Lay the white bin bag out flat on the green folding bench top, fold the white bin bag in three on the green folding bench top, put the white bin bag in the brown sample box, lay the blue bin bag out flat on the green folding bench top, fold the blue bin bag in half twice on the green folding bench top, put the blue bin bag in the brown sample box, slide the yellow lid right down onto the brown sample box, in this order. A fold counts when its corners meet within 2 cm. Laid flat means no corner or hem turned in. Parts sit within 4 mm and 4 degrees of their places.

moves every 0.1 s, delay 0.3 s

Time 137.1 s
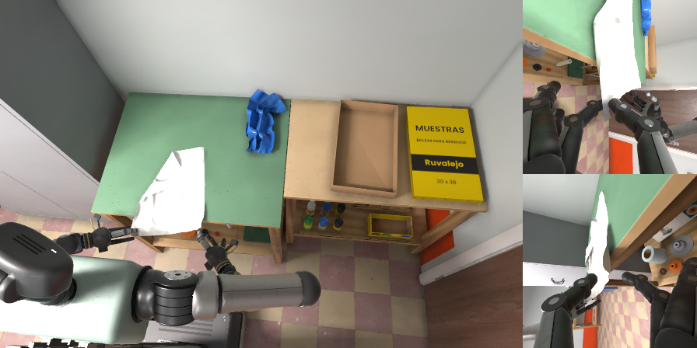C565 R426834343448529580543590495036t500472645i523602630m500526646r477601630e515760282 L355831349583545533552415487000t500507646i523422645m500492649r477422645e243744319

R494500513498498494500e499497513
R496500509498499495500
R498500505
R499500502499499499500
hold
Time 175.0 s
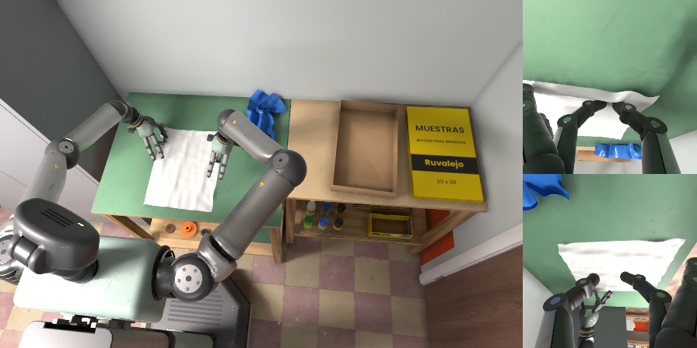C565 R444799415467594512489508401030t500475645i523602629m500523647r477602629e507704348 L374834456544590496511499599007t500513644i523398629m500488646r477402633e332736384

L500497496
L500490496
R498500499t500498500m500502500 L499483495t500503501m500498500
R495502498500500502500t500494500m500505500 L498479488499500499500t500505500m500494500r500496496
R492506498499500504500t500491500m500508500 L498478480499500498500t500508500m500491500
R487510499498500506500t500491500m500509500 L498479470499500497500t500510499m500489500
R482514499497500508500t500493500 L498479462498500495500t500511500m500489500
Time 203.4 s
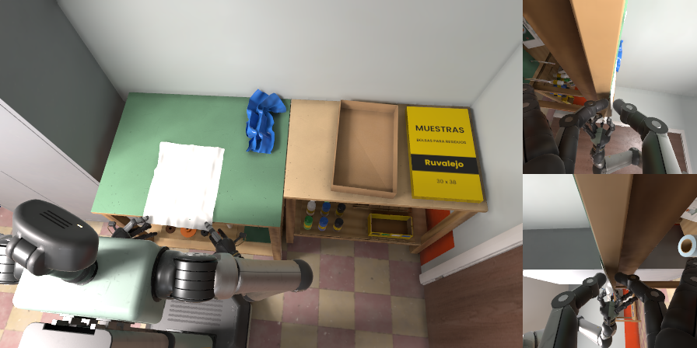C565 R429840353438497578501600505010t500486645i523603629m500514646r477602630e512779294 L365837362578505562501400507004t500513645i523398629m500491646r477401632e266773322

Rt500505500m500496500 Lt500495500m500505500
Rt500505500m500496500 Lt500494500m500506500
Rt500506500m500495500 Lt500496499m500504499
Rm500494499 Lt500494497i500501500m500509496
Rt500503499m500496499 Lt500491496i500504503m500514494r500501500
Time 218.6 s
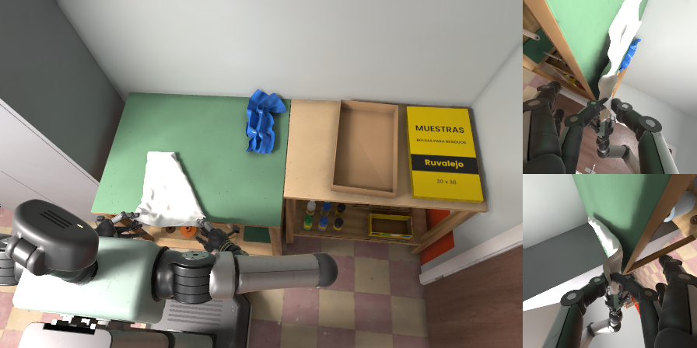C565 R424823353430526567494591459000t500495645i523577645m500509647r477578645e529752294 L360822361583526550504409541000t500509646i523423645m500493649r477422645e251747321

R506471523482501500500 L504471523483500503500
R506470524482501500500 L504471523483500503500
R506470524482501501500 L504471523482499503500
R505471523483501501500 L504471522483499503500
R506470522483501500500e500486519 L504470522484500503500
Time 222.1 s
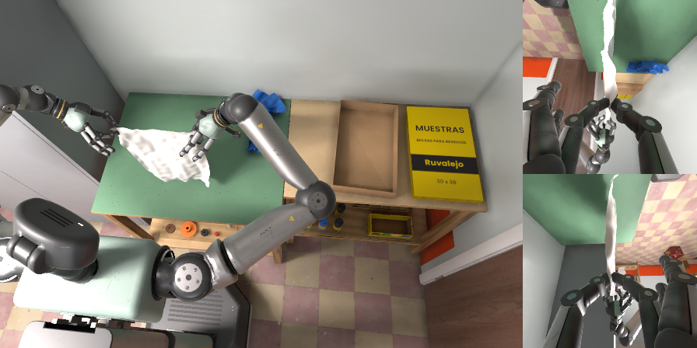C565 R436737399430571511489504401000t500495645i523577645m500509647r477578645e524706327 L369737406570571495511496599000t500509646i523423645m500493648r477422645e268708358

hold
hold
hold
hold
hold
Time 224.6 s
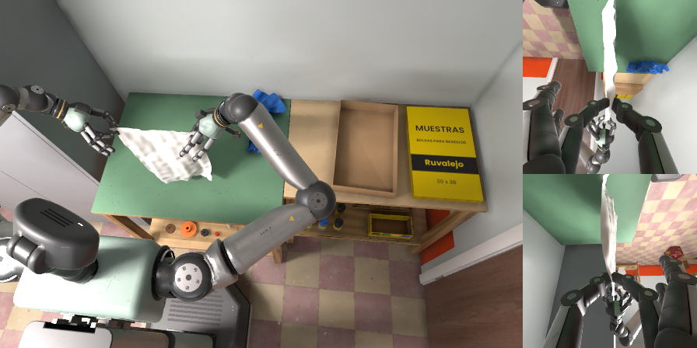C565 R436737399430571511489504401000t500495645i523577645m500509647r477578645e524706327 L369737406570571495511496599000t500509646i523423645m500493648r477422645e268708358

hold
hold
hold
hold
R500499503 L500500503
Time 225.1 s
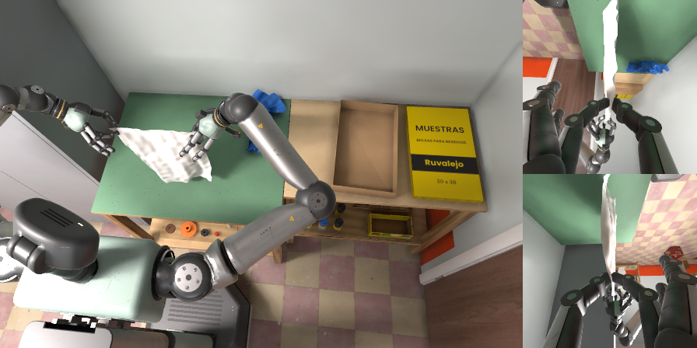C565 R436737399430571511489504401000t500495645i523577645m500509647r477578645e524706327 L369737406570571495511496599000t500509646i523423645m500493648r477422645e268708358

R501500509501500499500 L501500508501500500500
R502501517502500499500 L502501517502500500500
R503501525503500499500 L503501525504500500500
R504502530504500498500 L505502530505500500500
R505502533505500498500 L505502533505500501500
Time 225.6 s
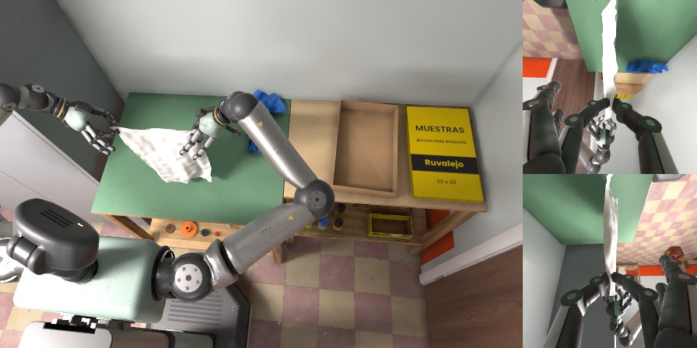C565 R436737401430571511489505401000t500495645i523577645m500509647r477578645e523706328 L370737408570571495511495599000t500509646i523423645m500493648r477422645e269707359

R505502534505501498500 L504501534505499501500
R505501534505501498500 L505501534505499501500
R504501533505500498500e482490519 L505502534505500500500
R504501534505500498500 L505502534505500500500
R505501535505501498500 L504502534505499501500
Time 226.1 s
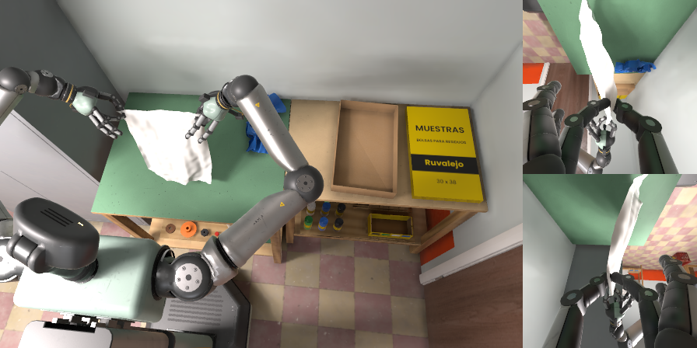C565 R438739418432572516489512401000t500495645i523577645m500509647r477578645e516703338 L372739426570572501511488599000t500509646i523423645m500493648r477422645e278705366

R505502534505501498500 L504502534506499501500
R504502532505501498500 L505501532506499501500
R503502529505501498500 L505502529505499501500
R503502526505501498500 L504503526506499500500
R503502523505501498500 L503503523506499500500
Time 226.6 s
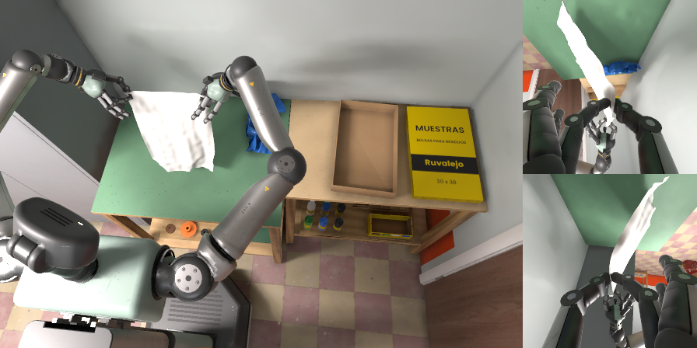C565 R441740438435572523490521403000t500495645i523577645m500509647r477578645e506699348 L374740446569572507512479597000t500509646i523423645m500493648r477422645e291701374

R502503522506501498500 L502503521506499501500
R502503521506501498500 L503503521506499501500
R503504519505501498500 L503503519505499501500
R502503517504501499500 L503503517505499500500
R501503513504500499500 L502503512504500500500
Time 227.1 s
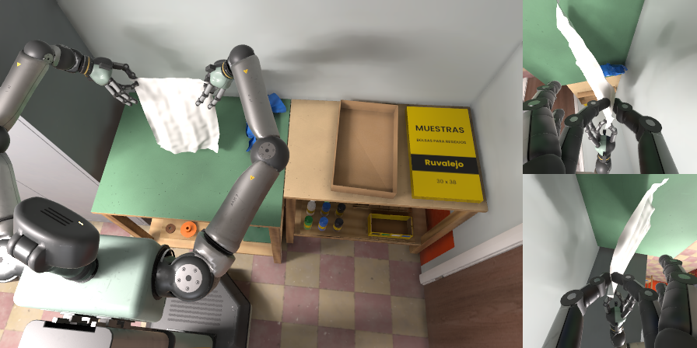C565 R442742454437572530490530405000t500495645i523577645m500509647r477578645e496697355 L376742461568572515511470595000t500509646i523423645m500493648r477422645e302700378

R500503507503500499500 L500503507
R500502501 L500502502501499500500
R500503496 L500503496
R499503491 L499504490
R498504486499500501500 L498504486499500499500
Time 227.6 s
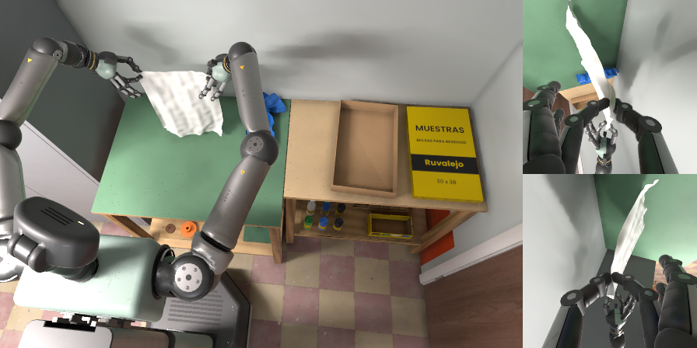C565 R443744463439571535490537408000t500495645i523577645m500509647r477578645e490698359 L377745470567571520511463592000t500509646i523423645m500493648r477422645e309700381

R497505481498500501500 L497505481498501499500
R497506477497500501500 L497506478497501499500
R497506476497499502500 L497506476
R497506476498499502500 L497506476498500499500
R497508476498499502500 L497507476497501499500
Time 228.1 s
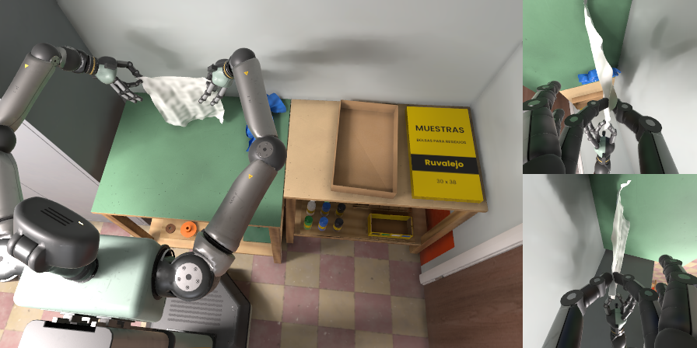C565 R443747458439571535489536407000t500495645i523577645m500509647r477578645e496701356 L376747466568571520510464593000t500509646i523423645m500493648r477422645e302703379

R497510477498499502500 L497509476497501499500
R498512477498500501500 L497512477497501499500
R498514477498500501500 L497515478498501499500
R497516478498499502500 L497516477498501499500
R497518478498499502500 L497517477498500498500e484511491
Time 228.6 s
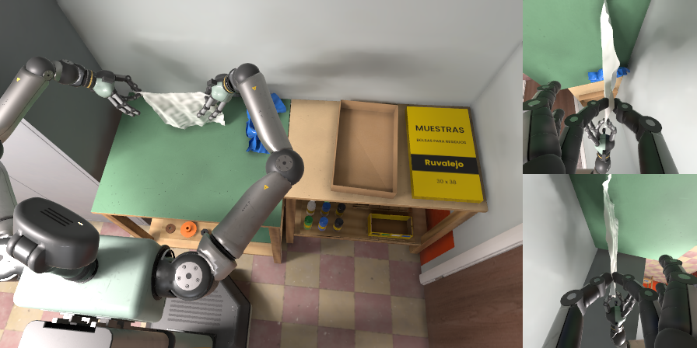C565 R442751447436571531489532406000t500495645i523577645m500509647r477578645e507706349 L375751454569571516510468594000t500509646i523423645m500493648r477422645e290709375

R497517478 L497517478498500498500
R497517477499499501500 L496517477498501499500
R498517477498499502500 L497517478498501499500
R498517479498500502500 L497517479498501499500
R498517480 L497516480498501499500
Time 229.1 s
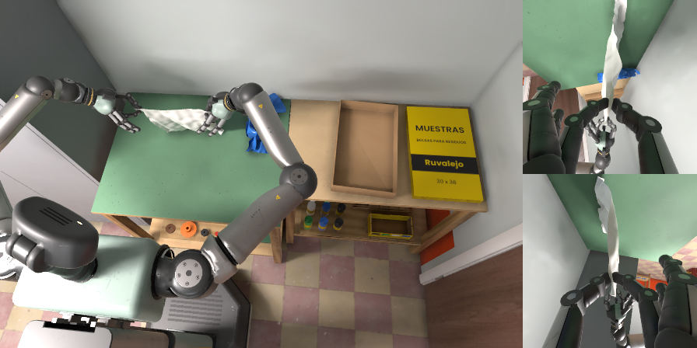C565 R440761434434570528489528405000t500495645i523577645m500509647r477578645e515713341 L374761441571569513510472595000t500509646i523423645m500493648r477422645e280715369

R498513482499499501500 L498513482
R499509487499499501500 L498509487499500499500
R499506492 L499506492
R499502496 L499503496
hold
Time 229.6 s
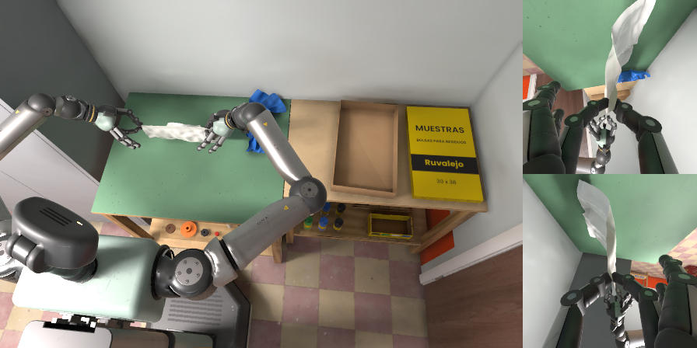C565 R439770423432569526489525404000t500495645i523577645m500509647r477578645e520718334 L372770430572569510511475596000t500509646i523423645m500493648r477422645e273721364

hold
hold
hold
hold
hold
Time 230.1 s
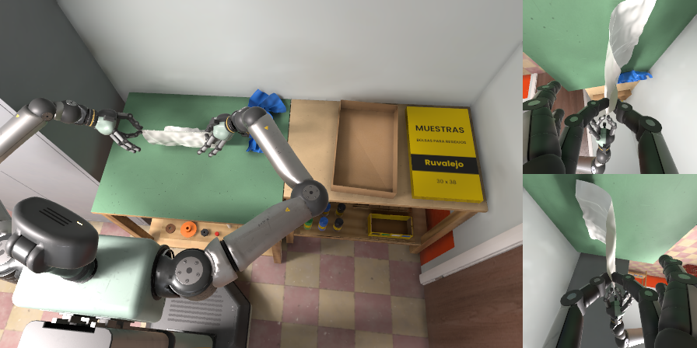C565 R439772421432569525489524404000t500495645i523577645m500509647r477578645e521719333 L372772428572568509511475596000t500509646i523423645m500493648r477422645e272722363

hold
hold
hold
hold
L500499498
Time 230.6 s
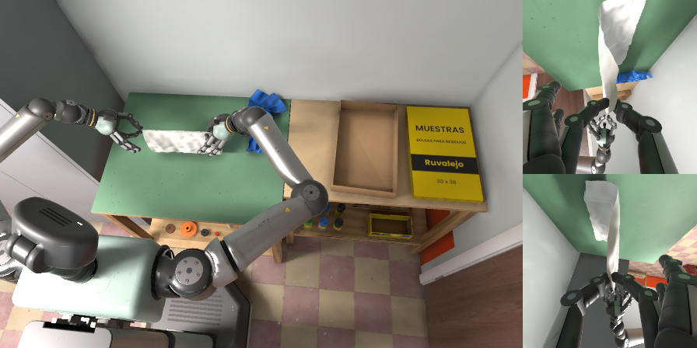C565 R439771421432569525489524404000t500495645i523577645m500509647r477578645e521719333 L372772428572568509511475596000t500509646i523423645m500493648r477422645e272722363

hold
hold
hold
hold
hold
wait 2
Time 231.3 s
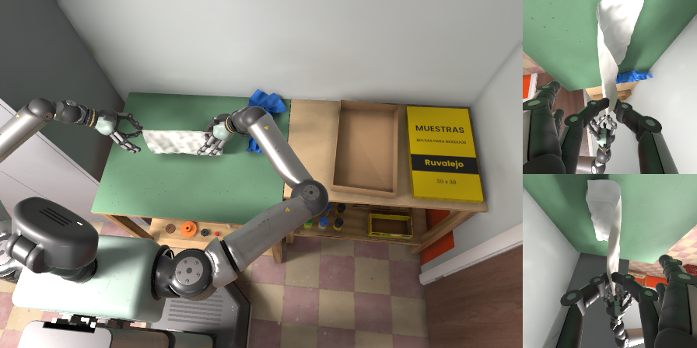C565 R439771421432569525489525404000t500495645i523577645m500509647r477578645e521719333 L372772428572568509511475596000t500509646i523423645m500493648r477422645e272722363

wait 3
R499502496 L500502496
R499506492 L499506493
R499511487 L498511488
R498516483501500500500 L497515483501500500500
R498520480502500500500 L497520479502500500500
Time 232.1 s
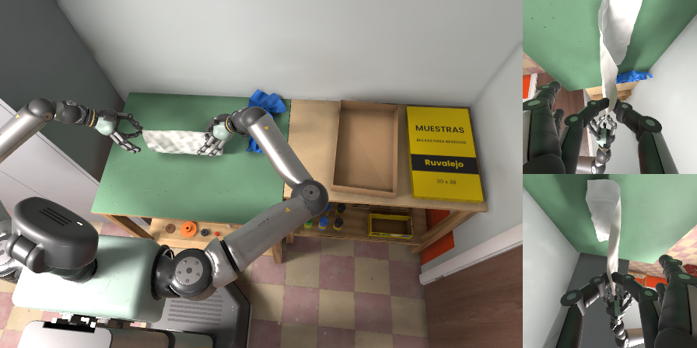C565 R439772420432569525489525404000t500495645i523577645m500509647r477578645e521720333 L372772428572568509511475596000t500509646i523423645m500493648r477422645e272722362

R497522477 L497522477
R497523477501500500500 L497523477501500499500
R498524477502500500500 L497523478501500499500
R497524477 L497524477501500500500
R497523477501500500500 L497524476502500500500
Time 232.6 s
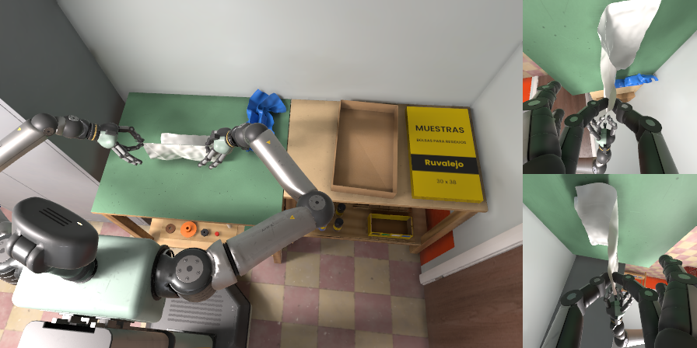C565 R438781411432568526489526404000t500495645i523577645m500509647r477578645e525724326 L371782418572568510511474596000t500509646i523423645m500493648r477422645e266727357

R497523477 L496523477
R497523476502500500500 L497523477501500500500
R498523477 L497523477502500500500
R498524477502500499500 L497523476502500499500
R497522477504500499500 L497522477504500499500
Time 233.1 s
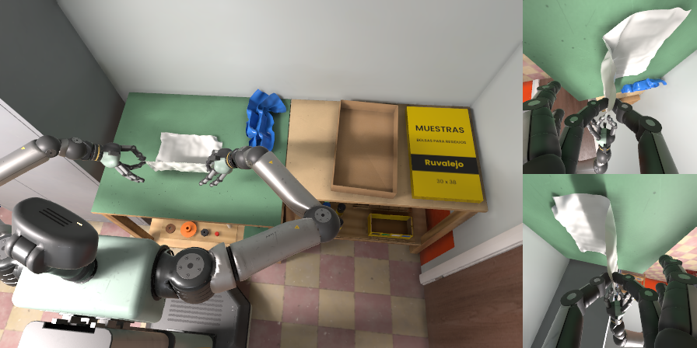C565 R437793400432568528489528405000t500495645i523577645m500509647r477578645e529729318 L370794408573568512511471595000t500509646i523423645m500493648r477422645e261732349

R497521477506500499500 L497521478506500499500
R497520477507500499500 L497519478507500499500
R497519478509500499500 L497518477509500499500
R497519478510500499500 L497519477510500499500
R498519478510500499500 L497519478510500499500
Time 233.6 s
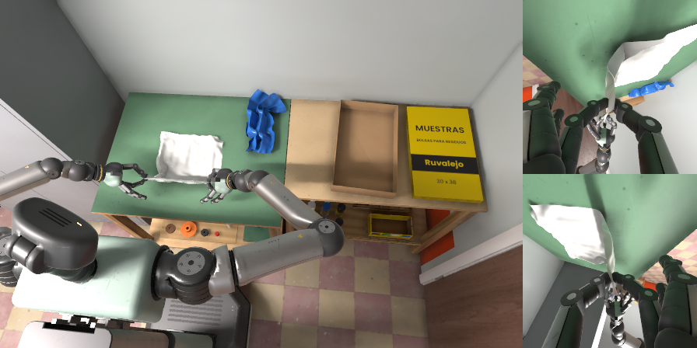C565 R435807387433567532490535407000t500495645i523577645m500509647r477578645e531733309 L368808394573566516511465593000t500509646i523423645m500493649r477422645e257736341

R497519477510500499500 L497519478510500498500
R497518478511500499500 L497518478510500498500e496505489
R497516479512500499500e500506491 L497517479512500498500
R498515480513500499500 L498515480514500498500
R498518482515500498500 L497520481515499498500i500496499
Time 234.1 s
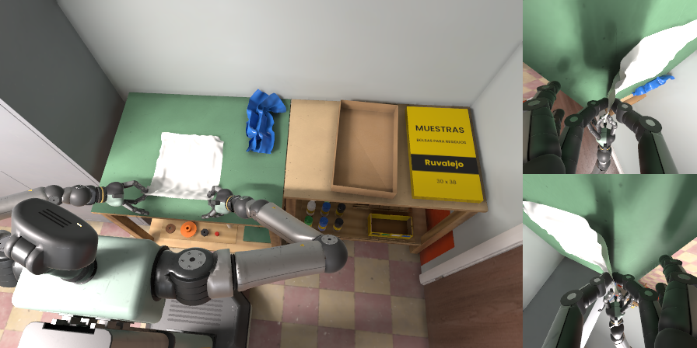C565 R434818375434561544490551415000t500495645i523577645m500509647r477578645e532737300 L367818382575561528510449585000t500508646i523423645m500493649r477422645e253739332

R497522484518500498500 L498524484517499497500
R498524488519500498500 L499525488519499497500
R499525490520501499500 L499525490520499496500
R500523492519501499500 L498524491518499497500
R500523492516500499500 L499524492516499497500
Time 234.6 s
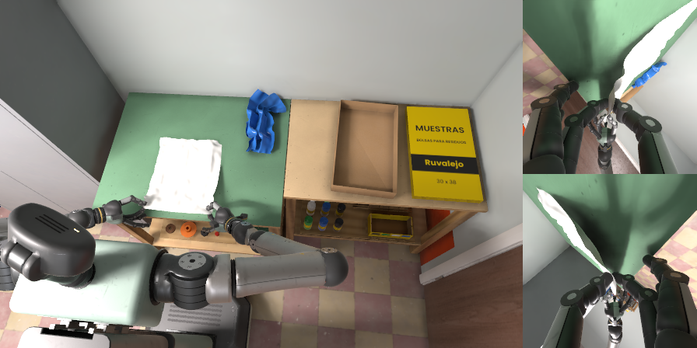C565 R432822363435550557493571430000t500495645i523553651m500509648r477578645e532740294 L366822371576550541509429570000t500508646i523450651m500493649r477422645e252742326

R500520496511500499500 L499521496512500498500
R500517498507500499500 L499518498507500499500
R501514501503500500500
hold
R501513503
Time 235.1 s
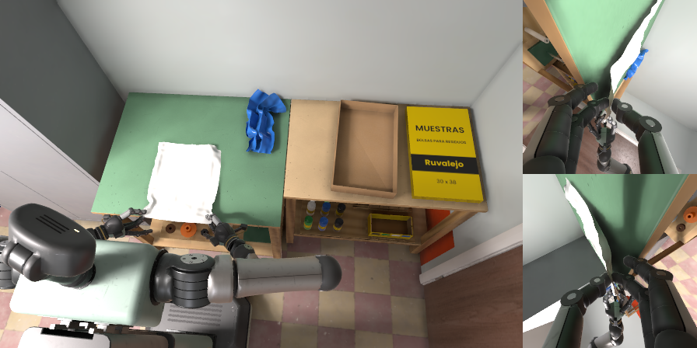C565 R432827357437533570495589454000t500495645i523528652m500509648r477578645e529750293 L365827364577532555505411545000t500508646i523474652m500493649r477422645e255753323

hold
hold
hold
hold
hold
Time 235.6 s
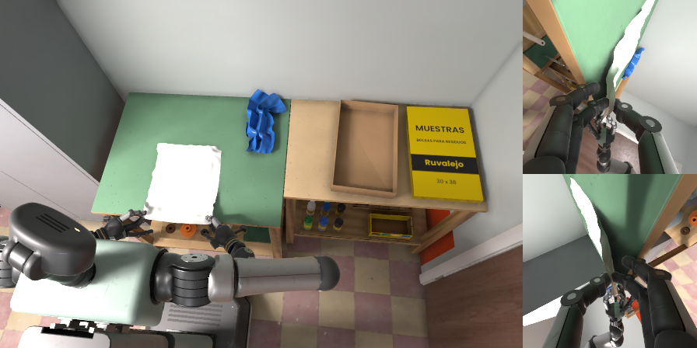C565 R432827356437530572495590458000t500495645i523527652m500509648r477578645e529752293 L365827364577530556504409542000t500508646i523475652m500493649r477422645e255755323

hold
hold
hold
hold
hold
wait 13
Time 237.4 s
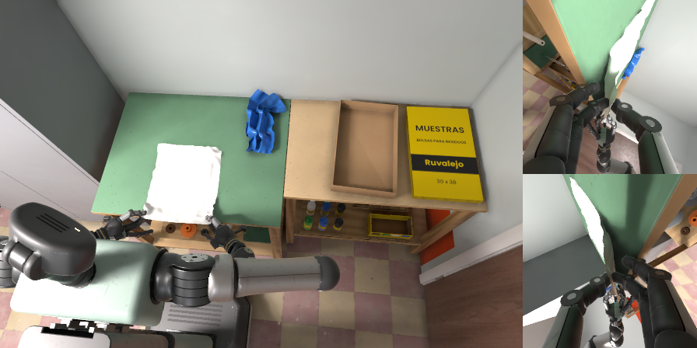C565 R432827356437530572495590458000t500495645i523527652m500509648r477578645e529752293 L365827364577530556504409542000t500508646i523475652m500493649r477422645e255755323

hold
hold
hold
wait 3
R501502506492500501500 L500503506492501501500
R501491507485500502500 L500492507485501502500
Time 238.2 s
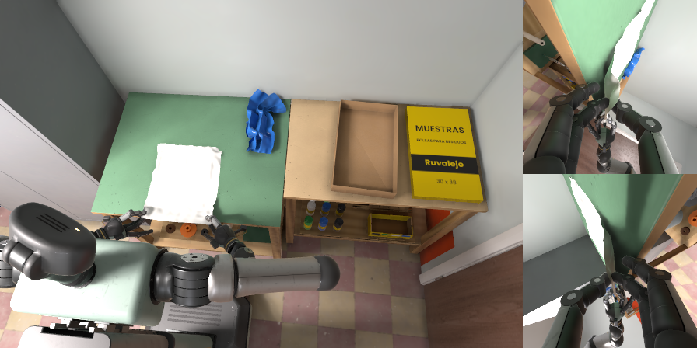C565 R432827356437530572495590458000t500495645i523527652m500509648r477578645e529752293 L365827364577530556504409542000t500508646i523475652m500493649r477422645e255755323

R501485505483499503500 L500485506482501502500
R500483501483499503500 L500483502483501502500
R500488499489500502500 L500489498489500501500
Rt500509496m500485493r500499500 L500494498496500500500t500491496m500517492
Rm500486494 L500499499m500516493
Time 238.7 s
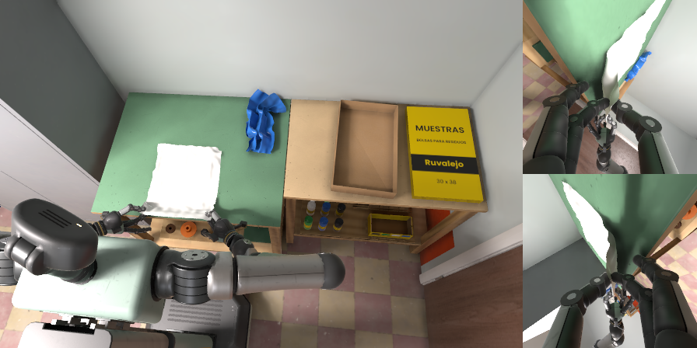C565 R432823359437538568494584446000t500495645i523543653m500509648r477578645e532744291 L365823366577538552506416553000t500508646i523460653m500493649r477422645e252747323

Rt500506498i500504498m500490496r500502499 Lt500494497i500496498m500512495r500498499
Ri500507497r500506497 Li500493497r500494498
Ri500508496r500508497 Li500492496r500493497
R500501499i500507496r500507497 Li500493496r500493497
Ri500505497r500505498 L500501499i500495497
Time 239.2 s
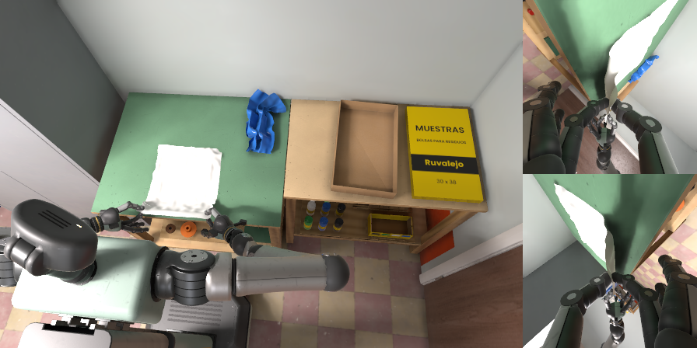C565 R432819359436546562492577436000t500495645i523577645m500509648r477577645e533739290 L365820366576545546507423564000t500508646i523423645m500493649r477422645e250742322

R499501499r500503498 Lr500497498
Ri500502499 Li500498499
Lr500499499
hold
Ri500501500
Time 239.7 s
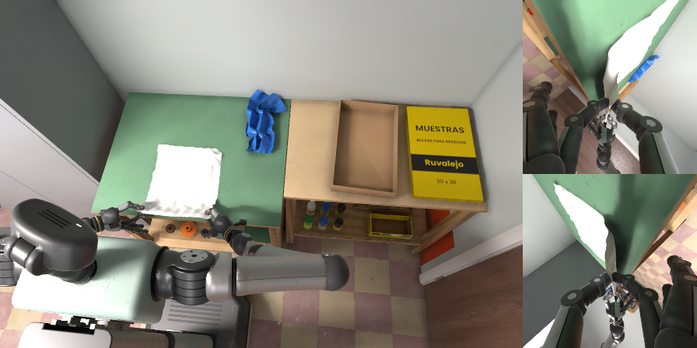C565 R432820359436545562492577436000t500495646i523586640m500510648r477587641e533740290 L365820366576545546507423564000t500509646i523413640m500493649r477413641e250742322

hold
hold
Li500499500
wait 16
B496500500
B484499500
R500499498 Li500500499 B471499499
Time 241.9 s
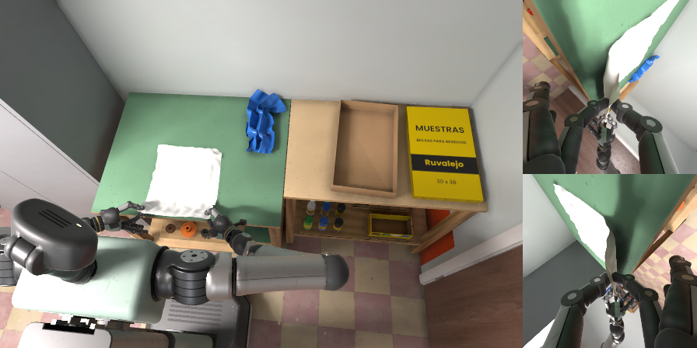C565 R432820359436545562492577436000t500495646i523588640m500510648r477588640e533740290 L365820366576545546507423564000t500509645i523411640m500493649r477412640e250743322

B467499499
L499498495 B475499500
hold
hold
Li500500501
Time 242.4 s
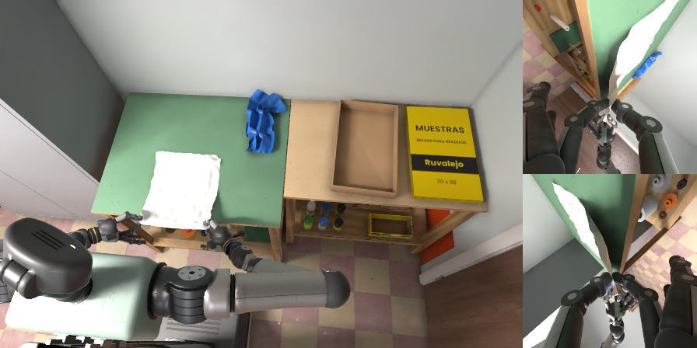C565 R431819346436545562492577436000t500495646i523588640m500510648r477588640e532740280 L364820354577545546507423563000t500509645i523412639m500493649r477412640e250742312

hold
hold
hold
hold
Li500499499
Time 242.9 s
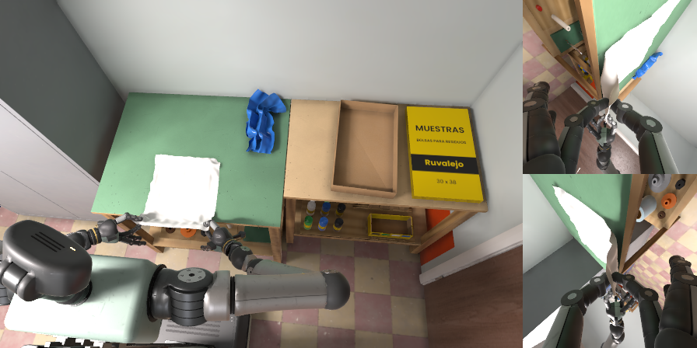C565 R431820347436546562492576436000t500495646i523588640m500510648r477588640e532740278 L365820355577545546507424564000t500509645i523411640m500493649r477412640e250743310

hold
hold
Li500501500
hold
hold
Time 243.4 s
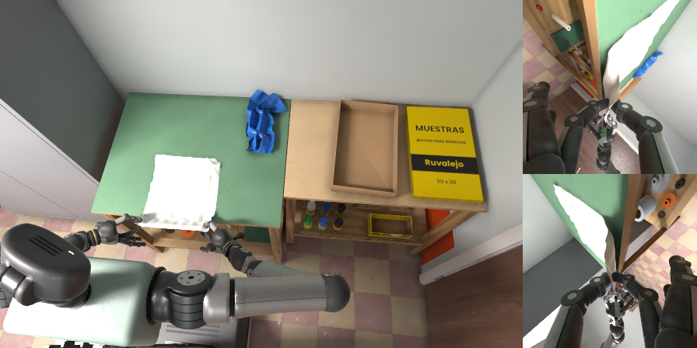C565 R431820346436545562492576436000t500495646i523588640m500510648r477588640e532740277 L364820354576545546507423564000t500509645i523411640m500493649r477412640e250743310

hold
R500495500498500501500 L500495500498500500500t500494498
R500490501495499501500 L500490501495501500500
R500483501491499502500 L500482502491501500500
R500475502487499504500 L500475502487501499500
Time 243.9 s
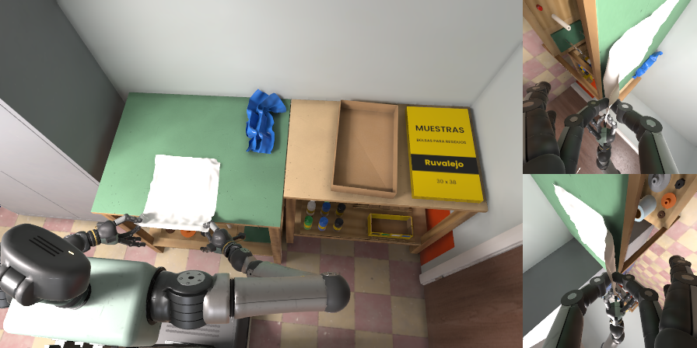C565 R431820346436546562492576436000t500495646i523588640m500510648r477588640e532740277 L364820354577546545507424564000t500509645i523412640m500493649r477412640e250743310

R500470503484498505500 L499470503484502500500t500493497
R500467504483497505500t500507497i500499500m500488495r500499501 L499467504482503500500t500492497i500501501m500514494r500501501
R501466504482497504500t500508496i500498501m500486494r500496502 L499466504481502500500i500504502m500515493r500503502
R501466503483498504500t500509496i500496502m500485494r500494503 L500466504482502500500t500491496i500505503m500516492r500506503
R500465503483498504500t500510496i500494503m500484493r500494503 L500464504483502500500t500490496i500506503m500518492
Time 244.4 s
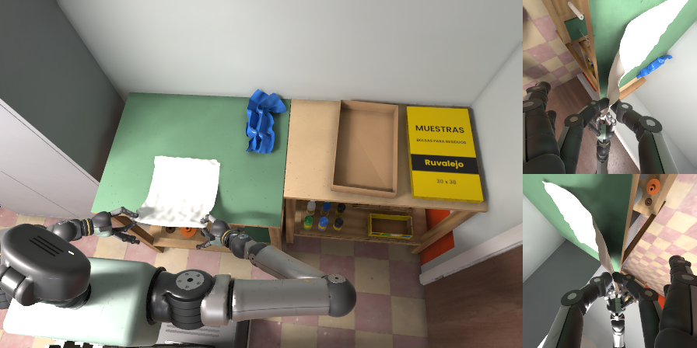C565 R431808348431554549490559420000t500495646i523588640m500510648r477588640e534731274 L364808355578554532508440580000t500509646i523412640m500493649r477412640e247733308

R500464502484499504500t500511495i500494503m500483492r500495503 L500463503484502500500t500489495i500505503m500519491r500505503
R500462501486499504500i500494503r500496502 L500462501485501500500i500505503r500504502
R500462500487499503500r500496502 L500462500487500500500r500504502
R500461501487499503500 L500461500487501500500i500503501
R500461501488500503500i500498501 L500461501487501500500
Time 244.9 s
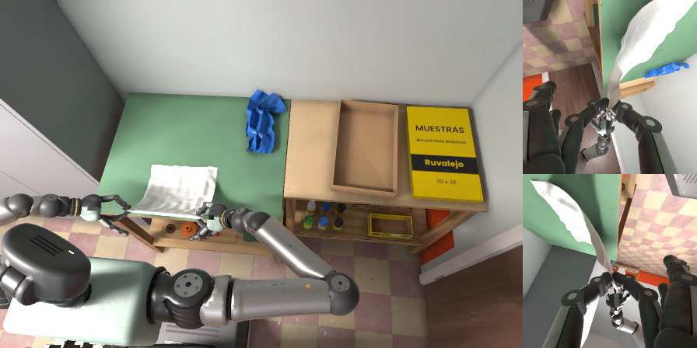C565 R431791349426560530489533406000t500495646i523582643m500509648r477582643e534724274 L364791357579560513510466594000t500508646i523418643m500493649r477418643e246726309

R500462501488500503500 L500461501488501500500
R499463500489499502500 L501463500489501501500
R499465498490499501500 L501465499490500502500
R499466497491500500500 L500466498491500503500
R499467497492500499500e498491515 L500467497493501503500t500490496m500518492e506490513
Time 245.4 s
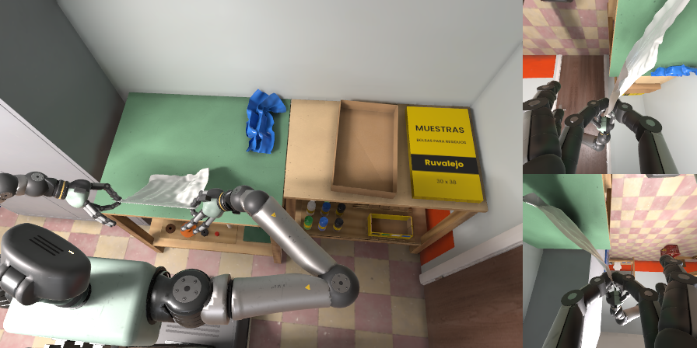C565 R431768350423562514488507401000t500495646i523578645m500509648r477578645e534721278 L364768357578562496511492599000t500508646i523423645m500493649r477422645e247722312

R499468497493499498500t500509496m500485494 L500468497493501503500t500491496m500516492r500501500e506491516
R499470497493499498500t500508496m500486494 L500470496494500503500t500494498i500498499m500512495r500499499e506493514
R499474497494500499500t500506497i500502499m500490496r500502499 L501474497495500503500i500495498r500495498
R499481498496500499500i500505497r500505497 L500481498496501502500i500493497r500493497
R499488498497500499500i500507496r500507496 L500488498497501501500i500493497r500493497
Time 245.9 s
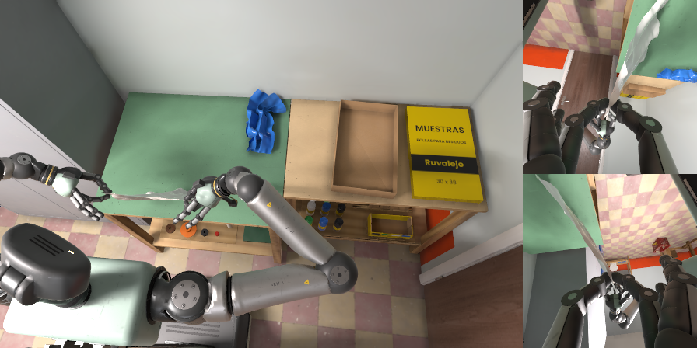C565 R431750349424565503489492401000t500495646i523578645m500509648r477578645e533717285 L364750356575565486511508599000t500508646i523422645m500493649r477423645e250718320

R499494498i500507496r500507497 L500494498i500495497r500495497
Ri500505497r500505497 Li500496498
Ri500504498r500503498 Lr500498498
Lr500498499
Rr500502499
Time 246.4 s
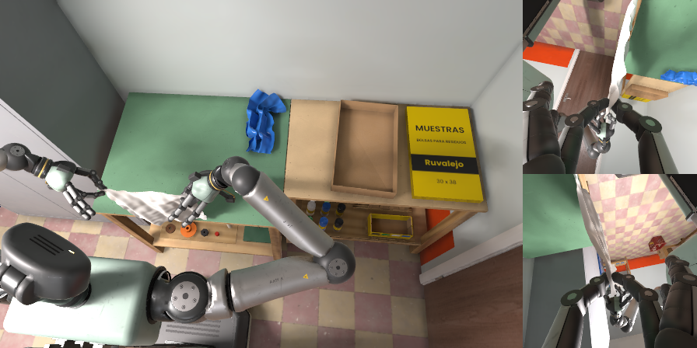C565 R431743348425567499488486402000t500495646i523585641m500509648r477586641e532715291 L364743356573566482511514598000t500509646i523414641m500493649r477414641e252716324

hold
hold
R500499498 L500499498
hold
hold
